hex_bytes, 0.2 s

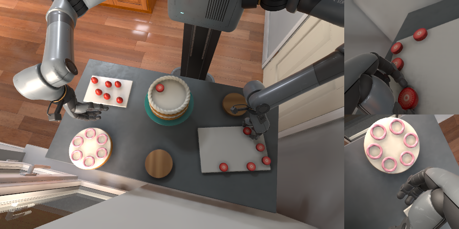R -260 587 213, 73 67 12, -66 74 -10, 49, tips 17 14 124, 27 80 124, 6 80 124, -16 80 121. L 348 766 188, 0 100 0, -58 0 82, 24, tips 17 -18 123, 26 -73 125, 6 -44 75, -13 -40 67. Base. Camera 1614, 0 95 33, 100 0 0

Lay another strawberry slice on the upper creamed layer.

8008008008008008007E8800800800800800800800800800800800800800800800800800800CD38017E08007FC81D800800800800800800800800800800
